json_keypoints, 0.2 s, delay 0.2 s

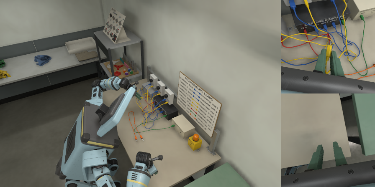R 417 -308 144, 33 9 -94, 26 -97 0, 25. L 465 379 193, 61 -19 -77, -30 -95 0, 12. Base. Camera 249 -933 1310, 13 77 -63, 98 -20 -4
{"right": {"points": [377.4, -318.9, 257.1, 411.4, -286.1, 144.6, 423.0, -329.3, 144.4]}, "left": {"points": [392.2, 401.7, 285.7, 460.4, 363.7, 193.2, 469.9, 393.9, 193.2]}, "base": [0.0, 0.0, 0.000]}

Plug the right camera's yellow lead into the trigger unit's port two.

{"right": {"points": [377.3, -318.7, 257.2, 411.3, -286.0, 144.7, 422.9, -329.2, 144.5]}, "left": {"points": [376.2, 468.9, 275.3, 451.7, 452.8, 182.9, 453.5, 472.8, 183.1]}}
